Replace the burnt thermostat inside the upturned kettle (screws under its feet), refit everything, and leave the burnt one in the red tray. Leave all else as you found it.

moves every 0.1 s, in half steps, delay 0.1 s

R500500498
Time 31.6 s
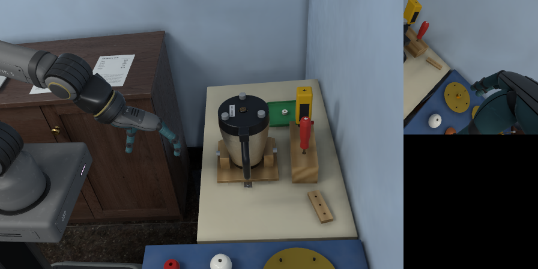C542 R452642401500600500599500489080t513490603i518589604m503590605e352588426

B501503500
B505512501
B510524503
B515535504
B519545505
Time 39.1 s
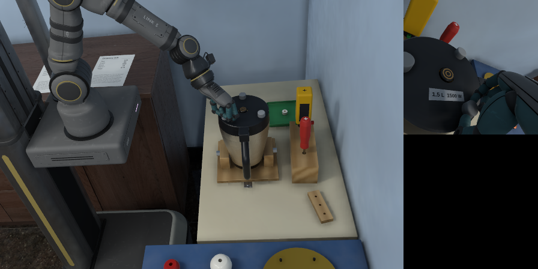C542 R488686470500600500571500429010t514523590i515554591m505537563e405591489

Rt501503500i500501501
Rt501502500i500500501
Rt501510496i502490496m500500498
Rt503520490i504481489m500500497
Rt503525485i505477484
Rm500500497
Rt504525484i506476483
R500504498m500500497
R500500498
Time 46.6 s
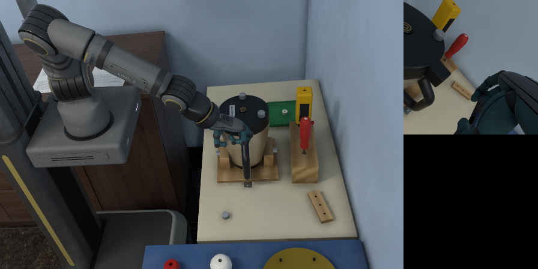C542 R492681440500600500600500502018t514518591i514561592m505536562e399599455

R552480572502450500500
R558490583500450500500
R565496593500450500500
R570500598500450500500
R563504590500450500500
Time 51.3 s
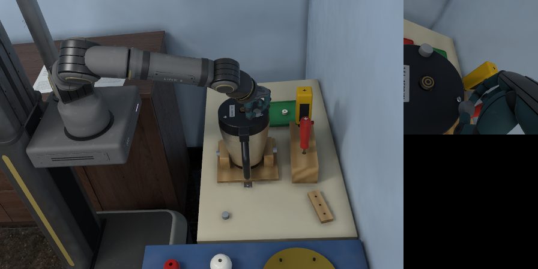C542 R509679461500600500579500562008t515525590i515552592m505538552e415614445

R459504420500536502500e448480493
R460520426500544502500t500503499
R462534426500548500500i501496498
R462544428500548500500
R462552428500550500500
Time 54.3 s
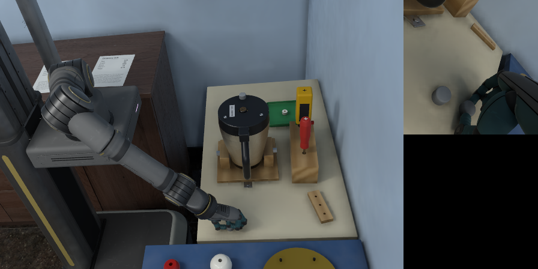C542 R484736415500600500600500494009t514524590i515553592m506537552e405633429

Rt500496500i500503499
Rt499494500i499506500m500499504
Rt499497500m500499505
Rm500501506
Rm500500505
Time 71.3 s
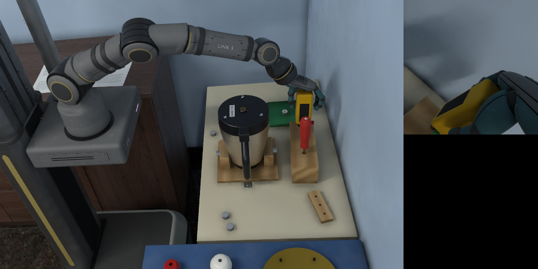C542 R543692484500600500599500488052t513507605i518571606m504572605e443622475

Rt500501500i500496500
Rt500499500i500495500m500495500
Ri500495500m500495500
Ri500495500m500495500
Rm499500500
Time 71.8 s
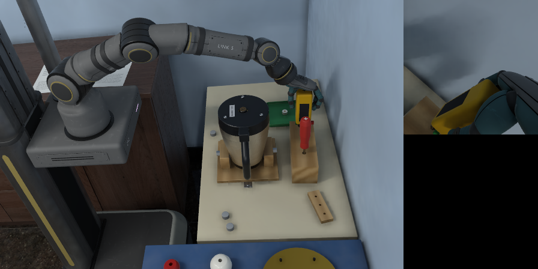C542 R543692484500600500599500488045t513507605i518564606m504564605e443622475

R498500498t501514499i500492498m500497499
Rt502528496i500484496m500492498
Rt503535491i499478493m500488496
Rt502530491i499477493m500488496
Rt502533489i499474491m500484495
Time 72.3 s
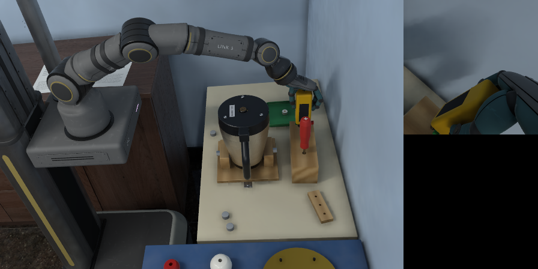C542 R543692484500600500599500488036t513513604i518562605m504563605e442622474

R500498500
R500494500
R500488500
R500480500
R500468500
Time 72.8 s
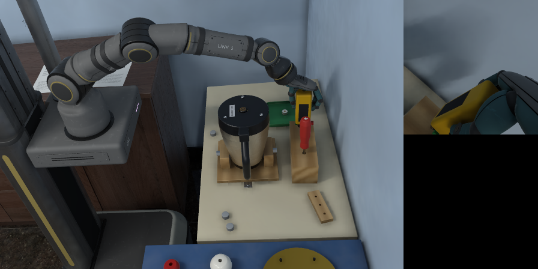C542 R543692484500600500599500488035t513513604i517561605m503561605e442622474

R498458500
R498448500
R498440498
R498436498
R500436498
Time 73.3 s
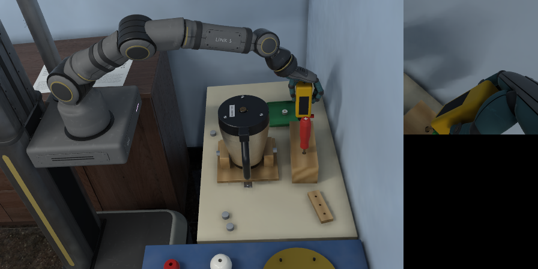C542 R543685484500600500599500488035t513513604i517561605m503561605e441620475

R498440500
R498448500e495494495
R498462498
R500476498
Rt501534489m501486495
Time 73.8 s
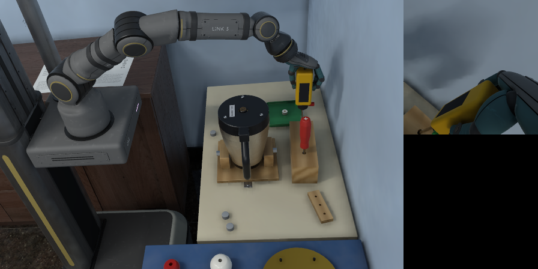C542 R543674484500600500599500488035t513513604i517561605m503561605e440618474

R500494500
hold
hold
R488470498
R476442498
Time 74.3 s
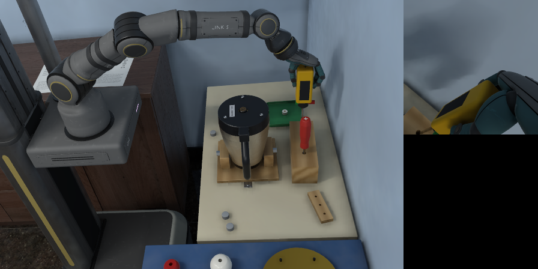C542 R543673484500600500599500488035t512513604i517561605m503561605e439618474

R460406495
R450386495
R442374494
R432370494
R418376494
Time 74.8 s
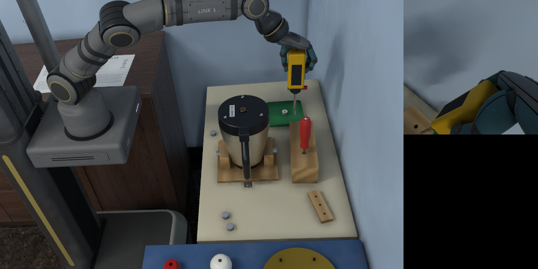C542 R535654483500600500599500488035t512513604i517561605m503561605e429606474

R404386491
R388404490500498500500
R374420488500496500500
R364440488500494502500
R356456487
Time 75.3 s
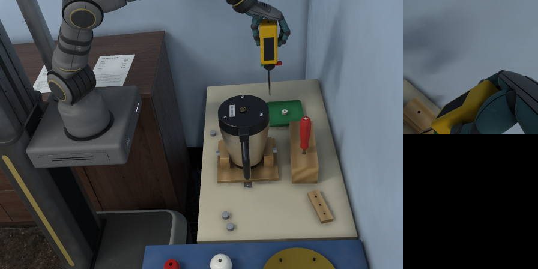C542 R518635482501600500599499489036t512513604i517561605m503561605e413595476

R356468487499496504500
R356478487500496502500
R358494487500494502500
R364516488502494500500e402520619
R386552490
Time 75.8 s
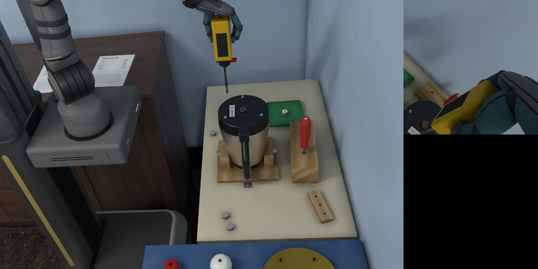C542 R489629480500600499600500492035t512513604i517561605m503561605e387589498

R414590491
R448620493
R474636495
R491638496
R498630498
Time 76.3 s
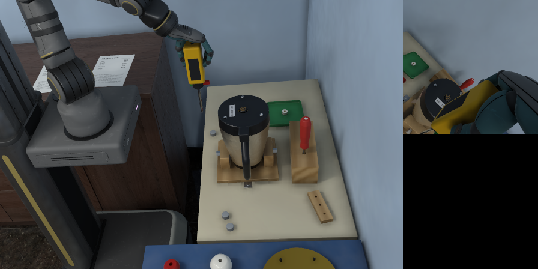C542 R473646479500600500600500494036t512513604i517561605m503561605e375592509

R500610498
R504586499
R514556499
R525530498
R533510498
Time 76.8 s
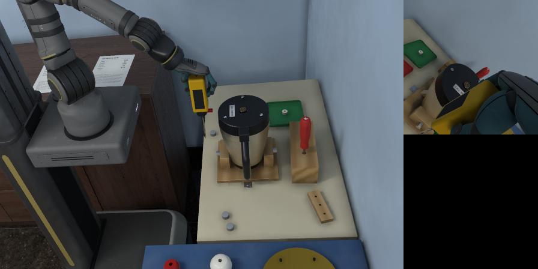C542 R473668479500600500600500494036t512513604i517561605m503561605e380590502

R533500498
R525498498
R514496499500500498500
hold
hold
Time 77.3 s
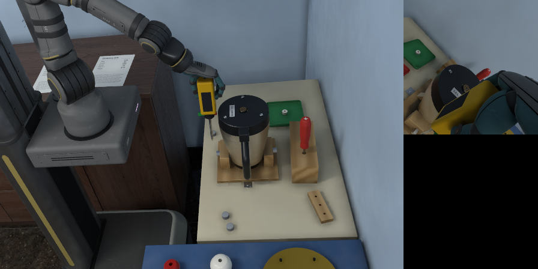C542 R478670478499600500600501494036t511512604i517560605m503561605e385588498

Ri500477492
hold
R492498499
R476498500e479506525
R467486500
R474462499
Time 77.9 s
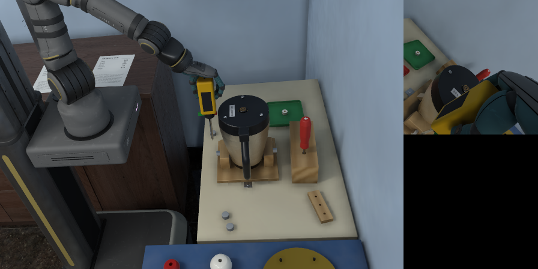C542 R477670478500600500600500494036t511512604i517560605m503561605e384589499

R486434500
R498406498
R505388495
R512376492
R525380484
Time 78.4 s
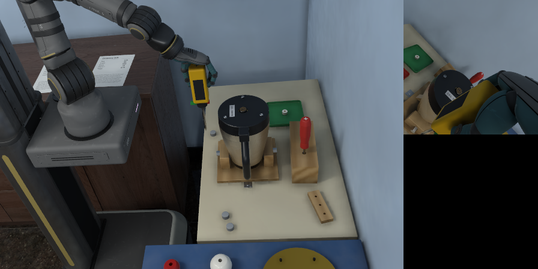C542 R474657479500600500600500494036t511512604i517560605m503561605e378591506

R547394474
R565422463
R575452456
R566484461502500498500
R543510475
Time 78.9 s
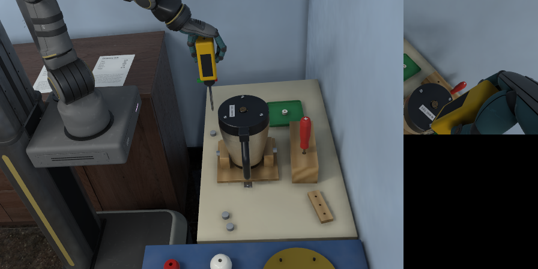C542 R483638473500600500600500494036t511512604i517560605m503561605e384589501

R521522487
hold
hold
hold
R500500500
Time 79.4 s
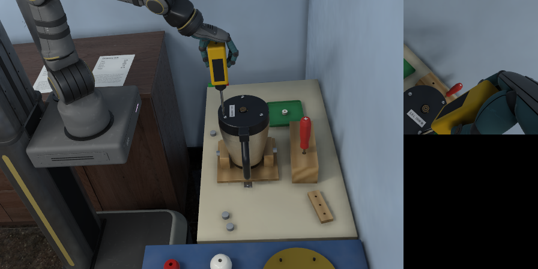C542 R488640470501600501600500494036t511512604i517560605m503561605e388588495

Rt504535489
hold
R504500501
R508502501
R508504501
hold
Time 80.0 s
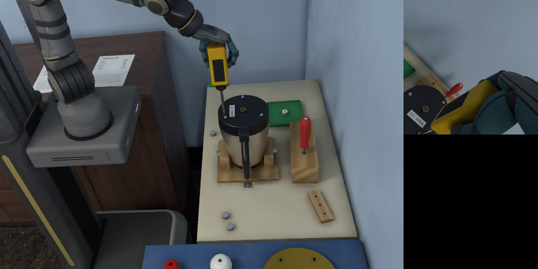C542 R488641471501600501600499494036t512512604i517560605m503561605e388588495

R502504500
R500506500
R500508500
R500508500
hold
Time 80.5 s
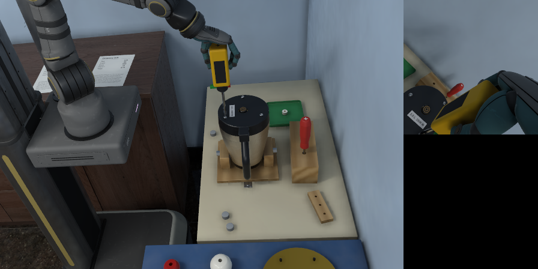C542 R489642471501600501600499494036t512512604i517560605m503561605e389588494

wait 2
R500504498
R500508498
R500512498
R502514498
hold
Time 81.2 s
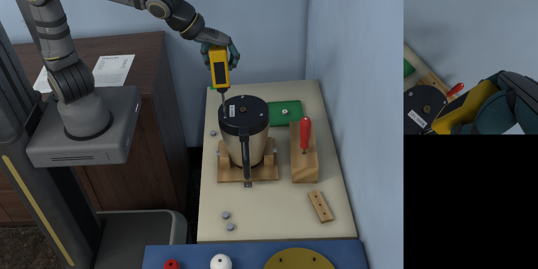C542 R489643471501600501600499494036t512512604i517560605m503561605e389588494

hold
Rt505535489
hold
hold
hold
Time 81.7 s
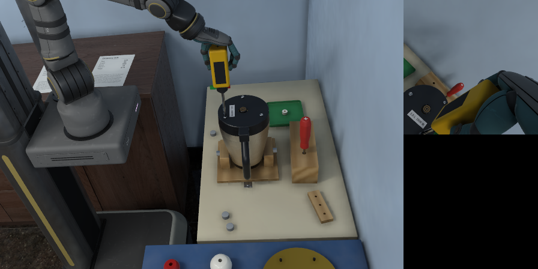C542 R489643471501600501600499494036t512512604i517560605m503561605e389588494

hold
hold
hold
hold
hold
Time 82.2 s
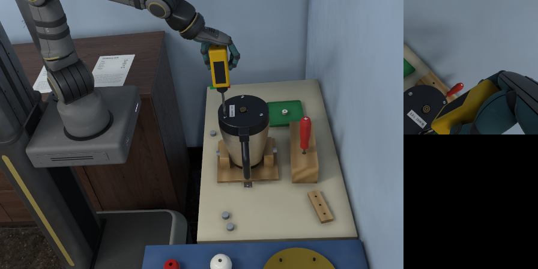C542 R489643471501600501600499494035t512512604i517560605m503561605e389588494

Rt503535489m501487496
hold
hold
hold
hold
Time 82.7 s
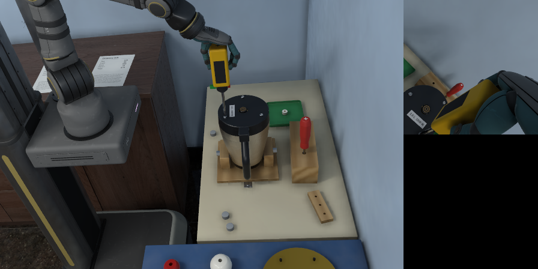C542 R489642471501600501600499494036t512512604i517560605m504561605e389588494

hold
hold
hold
hold
hold
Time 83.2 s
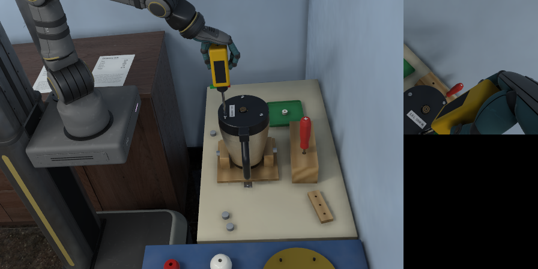C542 R489642471501600501600499494036t512512604i517560605m504561605e389588494

hold
R502516500
hold
hold
hold
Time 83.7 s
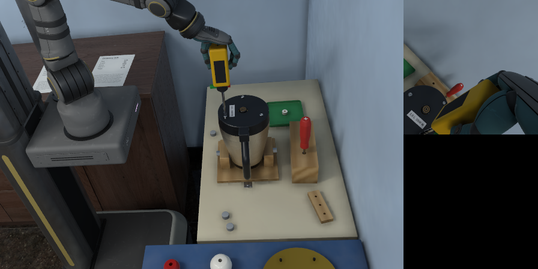C542 R489642471501600501600499494036t512512604i517560605m504561605e389588494

R500516498
hold
hold
hold
hold
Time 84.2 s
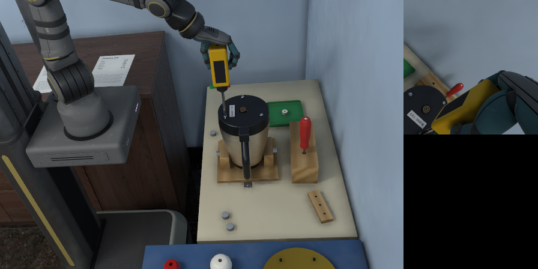C542 R489642471501600501600499494036t512512604i517560605m504561605e389588494

hold
hold
hold
hold
hold
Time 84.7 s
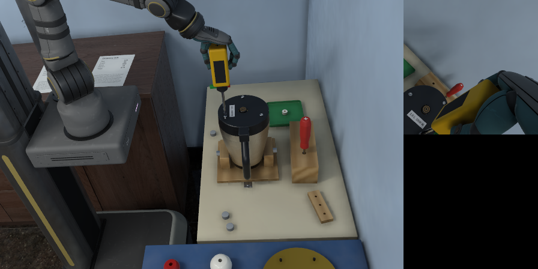C542 R489642471501600501600499494036t512512604i517560605m504561605e389588494

hold
R502518498
hold
hold
hold
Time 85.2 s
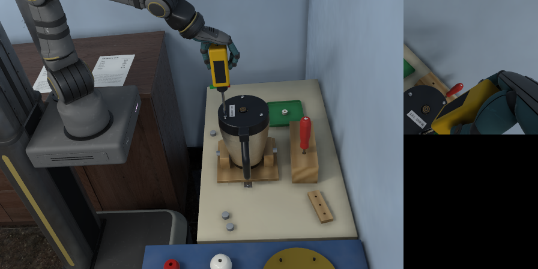C542 R489642471501600501600499494036t512512604i517560605m504561605e389588494

hold
hold
hold
hold
hold
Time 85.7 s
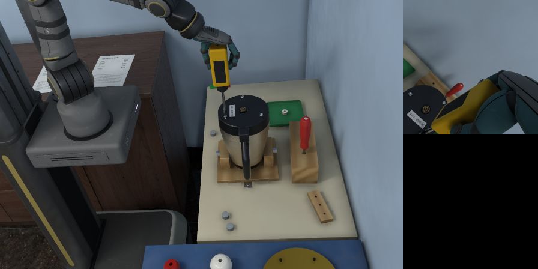C542 R489642471501600501600499494036t512512604i517560605m504561605e389588494

hold
hold
hold
hold
hold
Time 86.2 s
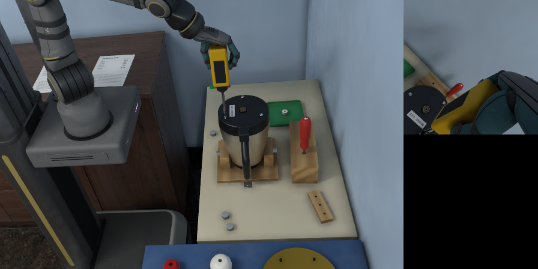C542 R489642471501600501600499494036t512512604i517560605m504561605e389588494

hold
hold
hold
hold
hold
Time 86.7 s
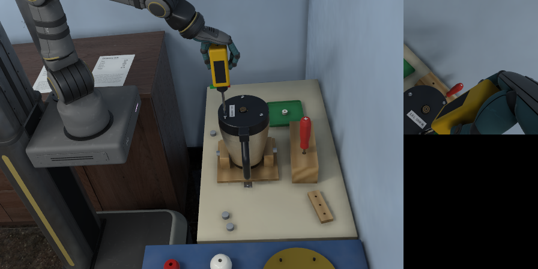C542 R489642471501600501600499494036t512512604i517560605m504561605e389588494

hold
hold
hold
hold
hold
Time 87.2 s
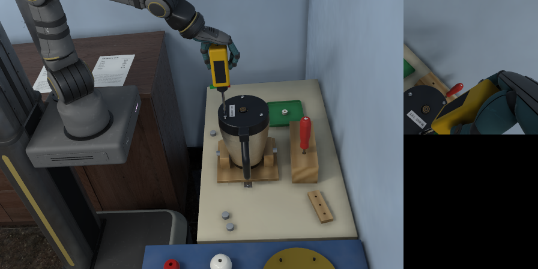C542 R489642471501600501600499494036t512512604i517560605m504561605e389588494

hold
hold
hold
hold
hold
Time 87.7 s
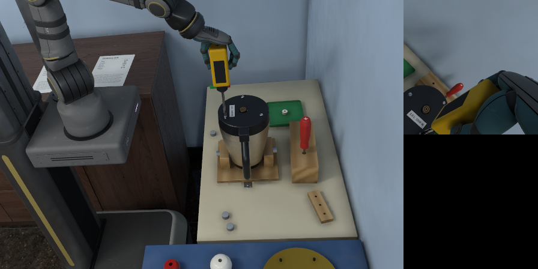C542 R489642471501600501600499494036t512512604i517560605m504561605e389588494

R502508500
R502502500
R500498500
R498498498
R501498496500500500500
